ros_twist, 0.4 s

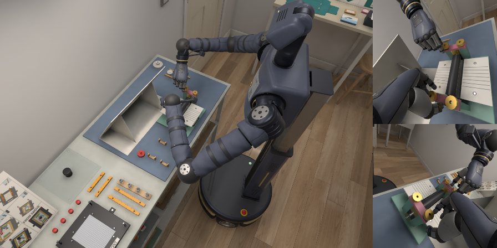R 458 -140 150, 0 -1 -100, -18 98 -1, 18, tips 15 24 125, 15 71 126, 6 43 74, -10 40 66, -22 39 60. L 472 35 149, 1 1 -100, -43 90 0, 18, tips 15 -24 124, 15 -72 125, 7 -43 74, -10 -40 66, -21 -39 59. Base. Camera 234 812 1194, 12 -56 -82, -97 -25 4

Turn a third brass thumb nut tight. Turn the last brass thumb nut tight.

right_twist: {linear: {x: -0.082, y: -0.013, z: -0.001}, angular: {x: 0.00, y: 0.00, z: 0.00}}
right_gripper: {position: 0.017}
right_thumb: {thumb_x: 0.000, thumb_y: 0.000, thumb_z: 0.000}
right_index: {index_x: 0.001, index_y: 0.004, index_z: 0.000}
right_middle: {middle_x: 0.000, middle_y: 0.000, middle_z: 0.000}
right_ring: {ring_x: 0.000, ring_y: 0.000, ring_z: 0.000}
right_little: {little_x: 0.000, little_y: 0.000, little_z: 0.000}
left_twist: {linear: {x: 0.075, y: 0.033, z: -0.002}, angular: {x: 0.00, y: 0.00, z: 0.00}}
left_gripper: {position: 0.018}
left_thumb: {thumb_x: 0.000, thumb_y: 0.000, thumb_z: 0.000}
left_index: {index_x: 0.000, index_y: 0.002, index_z: 0.000}
left_middle: {middle_x: 0.000, middle_y: 0.000, middle_z: 0.000}
left_ring: {ring_x: 0.000, ring_y: 0.000, ring_z: 0.000}
left_little: {little_x: 0.000, little_y: 0.000, little_z: 0.000}
cmd_vel: {linear: {x: 0.000, y: 0.000}, angular: {z: 0.000}}
